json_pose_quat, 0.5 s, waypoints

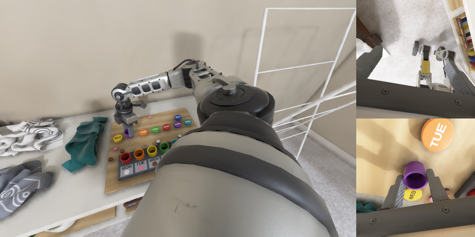R 454 -328 42, 6 16 -98, -95 31 0, 38. L 362 269 305, 0 0 -100, 0 -100 0, 110. Base. Head -66 43. Camera 74 -76 491, 30 -67 -68, -91 -41 0
{"right": {"position": [0.454, -0.328, 0.042], "rotation": [0.071, -0.585, 0.806, 0.050], "gripper": 0.038}, "left": {"position": [0.362, 0.269, 0.305], "rotation": [0.000, -1.000, -0.001, 0.000], "gripper": 0.110}, "base": [0.000, 0.000, 0.000], "head": [-1.153, 0.751]}

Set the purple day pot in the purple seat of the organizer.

{"right": {"position": [0.411, -0.342, 0.080], "rotation": [0.073, -0.585, 0.806, 0.054], "gripper": 0.034}, "base": [0.001, 0.000, -0.001], "head": [-1.150, 0.751]}
